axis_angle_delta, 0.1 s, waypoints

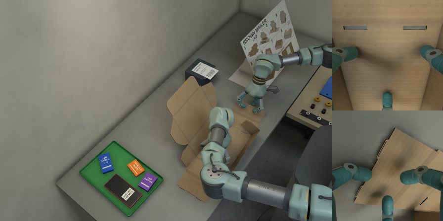R 513 -242 15, 0 28 -96, 0 96 28, 44, tips 0 -34 136, 25 14 132, -25 14 132. L 514 48 17, 0 0 -100, 87 50 0, 101, tips 0 62 147, 50 -28 146, -49 -29 146. Base. Camera 189 717 1208, 42 -47 -77, -80 -59 -8

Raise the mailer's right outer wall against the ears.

right position: 0.0 1.0 1.9; rotation: 0.98 0.08 0.18 2.1; gripper: 2.9; thumb: 0.0 0.9 -0.4; index: 0.0 0.0 0.0; middle: 0.0 0.0 0.0
left position: -0.3 0.3 -1.6; rotation: 0.77 -0.57 -0.30 0.5; gripper: 10.9; thumb: 0.0 0.2 0.0; index: 0.4 -0.3 0.1; middle: -0.5 -0.3 0.1
base: 0.0 0.0 0.0
